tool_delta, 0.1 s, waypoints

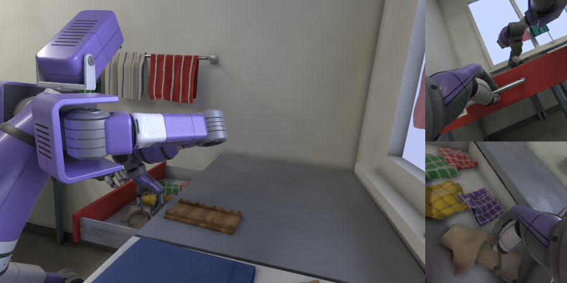R -201 442 879, -17 98 -3, 94 17 28, 24, tips 15 27 125, 21 67 125, 4 66 125, -13 66 122. L -345 460 1065, 64 62 -46, -62 77 18, 0, tips 13 -45 123, 20 -55 125, 4 -51 124, -12 -48 120. Base. Camera 1157, 1 21 98, 100 -6 0

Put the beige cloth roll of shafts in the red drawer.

R501495492500500501501t500500500i500500500m500500500r500500500 L500499499500500500500t498486494i500508497m500503499r500500500 B500500500
